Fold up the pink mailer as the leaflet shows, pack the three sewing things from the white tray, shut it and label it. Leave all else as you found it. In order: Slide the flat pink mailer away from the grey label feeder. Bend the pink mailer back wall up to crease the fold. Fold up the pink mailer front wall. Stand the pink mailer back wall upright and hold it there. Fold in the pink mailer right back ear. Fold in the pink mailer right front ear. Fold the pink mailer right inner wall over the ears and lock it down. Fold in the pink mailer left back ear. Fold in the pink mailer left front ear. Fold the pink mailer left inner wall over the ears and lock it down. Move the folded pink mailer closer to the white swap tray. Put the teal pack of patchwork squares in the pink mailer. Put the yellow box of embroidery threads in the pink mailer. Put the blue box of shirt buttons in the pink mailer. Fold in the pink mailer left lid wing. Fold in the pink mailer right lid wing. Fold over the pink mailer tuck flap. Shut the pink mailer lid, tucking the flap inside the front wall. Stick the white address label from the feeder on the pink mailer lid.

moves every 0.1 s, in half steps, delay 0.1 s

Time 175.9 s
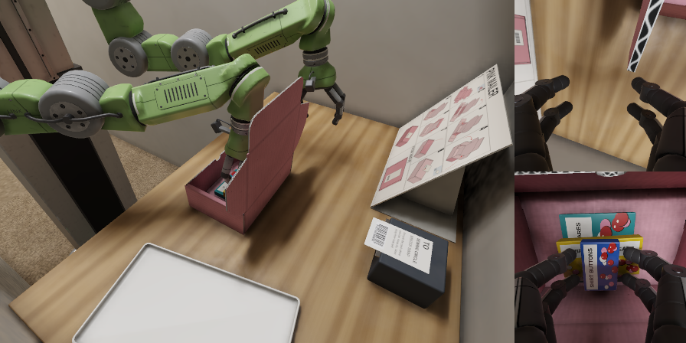C543 R496613371500600500552500586056t518464646i518536646m482536646r482464646e420560362 L547594413523597491410525536073t518544646i518456646m482456647r482544646e461559432

R497478500
R497456500
R498442499
R496440499
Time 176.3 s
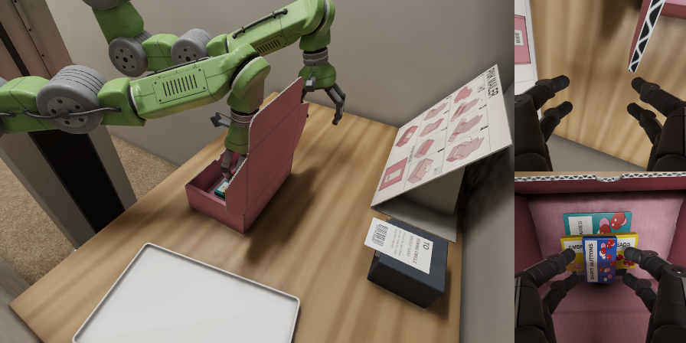C543 R496608371500600500552500586057t518463646i518536646m482536646r482464646e420557363 L547594413523597491410525536073t518544646i518455646m482456647r482544646e461559432

R496458499
hold
R498496499
hold
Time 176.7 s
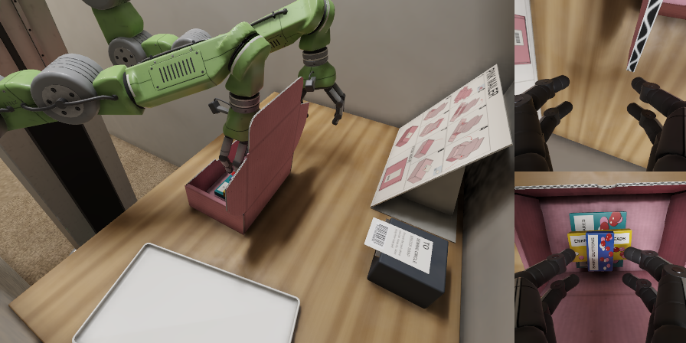C543 R496601371500600500552500586057t518463646i518536646m482536646r482464646e421552363 L547594413523597491410525536073t518544646i518456646m482456647r482544646e461559432

Rt500498500i500502500m500502500r500498500 L498498499t500501500i500499500m500498500r500502500
Rt500493500i500508500m500507500r500492500 L511500488496500499500t500507500i500493500m500493500r500507500
Rt500488500i500513500m500513500r500487500 L531504473490502500500t500509500i500492500m500491500r500509500
Rt500486500i500515500m500514500r500485500 L556506459483504500500t500507500i500493500
